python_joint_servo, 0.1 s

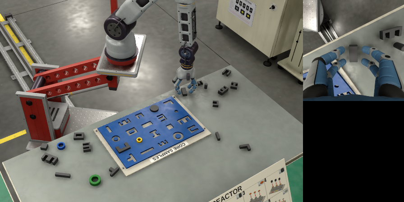R joints 17 35 138 0 8 -33, 619 -102 28, -1 0 -100, 96 29 -1, 41, tips 19 -28 146, 18 28 146, -18 28 146, -18 -28 146. Torso joints 421. Base. Camera 644 -1684 1443, -9 72 -69, 99 13 1
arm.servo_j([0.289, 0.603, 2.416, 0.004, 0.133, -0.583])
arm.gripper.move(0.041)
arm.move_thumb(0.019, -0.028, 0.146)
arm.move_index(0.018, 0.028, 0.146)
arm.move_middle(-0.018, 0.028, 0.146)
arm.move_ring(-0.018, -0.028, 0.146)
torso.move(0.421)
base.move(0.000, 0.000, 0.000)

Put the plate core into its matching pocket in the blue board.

arm.servo_j([0.289, 0.626, 2.414, 0.006, 0.110, -0.583])
arm.gripper.move(0.021)
arm.move_thumb(0.019, -0.018, 0.146)
arm.move_index(0.018, 0.017, 0.146)
arm.move_middle(-0.018, 0.017, 0.146)
arm.move_ring(-0.018, -0.017, 0.146)
